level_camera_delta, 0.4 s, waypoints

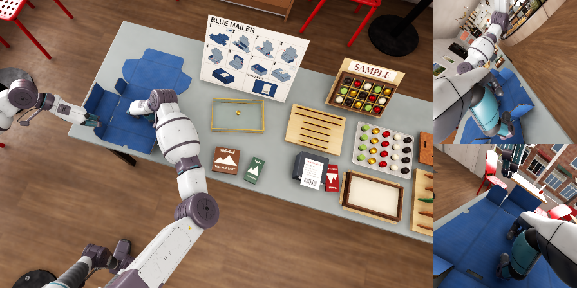R -300 1136 462, -2 100 -1, -96 -2 28, 23, tips 24 28 132, 25 89 133, 9 54 91. L -487 1026 405, 22 96 17, -93 16 32, 28, tips 24 -24 134, 25 -90 135, 9 -54 92. Base. Camera 1936, 2 96 29, 100 -2 0

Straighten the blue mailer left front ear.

R501512499500500500503t500498502i499502502m500500500 L499526492504501498498t500497499i500500500m500500500 B500500500
